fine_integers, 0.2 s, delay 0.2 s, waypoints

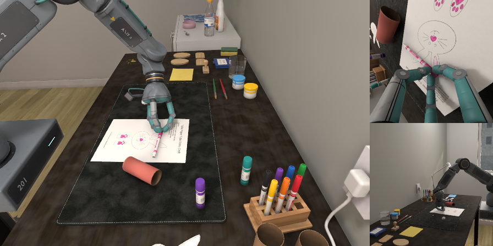R 527 157 21, 7 -60 -80, 22 79 -57, 8, tips 0 -11 145, 11 4 145, -12 5 145. Camera 616 -456 480, -1 81 -58, 100 -2 -5
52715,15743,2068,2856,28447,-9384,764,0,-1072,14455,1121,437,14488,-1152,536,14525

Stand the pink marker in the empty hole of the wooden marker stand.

52380,15755,2199,3480,26877,-8749,0,0,-1103,14436,738,392,14337,-792,485,14340
